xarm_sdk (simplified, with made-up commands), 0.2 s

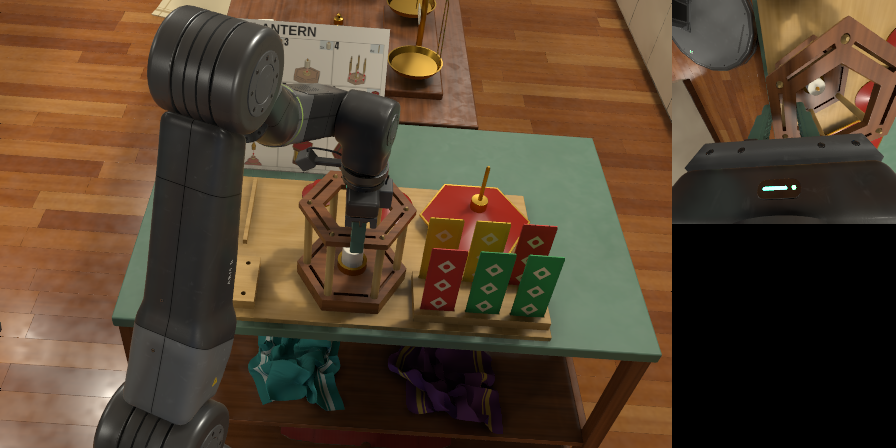R 515 -7 186, -1 0 -100, 88 48 -1, 34. Base. Camera -237 -355 1039, 63 32 -71, 51 -86 6
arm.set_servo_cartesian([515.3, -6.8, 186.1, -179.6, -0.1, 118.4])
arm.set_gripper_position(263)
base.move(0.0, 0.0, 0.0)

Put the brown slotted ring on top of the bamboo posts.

arm.set_servo_cartesian([515.8, -6.8, 181.2, -179.7, -0.1, 118.4])
arm.set_gripper_position(187)
base.move(-0.1, 0.1, 0.0)
